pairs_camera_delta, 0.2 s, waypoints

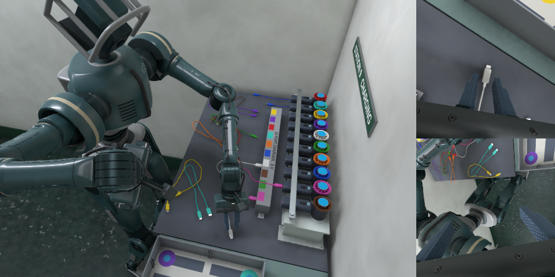R -152 86 694, -3 17 99, -20 96 -17, 110. L 83 304 1078, 4 92 39, -100 7 -6, 24. Base. Camera 1012, -1 -72 -69

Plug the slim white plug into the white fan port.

R: position x=+0 y=+0 z=+0 | L: position x=-1 y=+14 z=+8 | base forward=+0 left=+0 turn_left=+0.0
